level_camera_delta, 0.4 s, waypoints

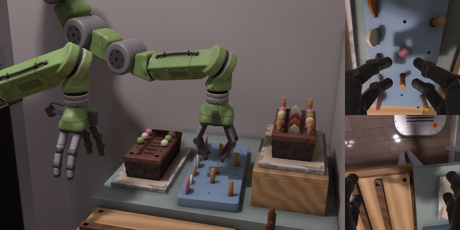R -230 471 1030, 0 100 0, 36 0 93, 126, tips 18 -74 147, 18 74 147, -18 74 147, -18 -74 147. L 116 494 1131, -1 100 1, 98 1 -22, 30, tips 18 23 147, 18 -23 146, -18 -23 146, -18 23 147. Base. Camera 587, 0 32 95, 100 0 0

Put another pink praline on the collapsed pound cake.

R500500500500500500500 L501549500499501498499t500500500i500500500m500500500r500500500 B500500500
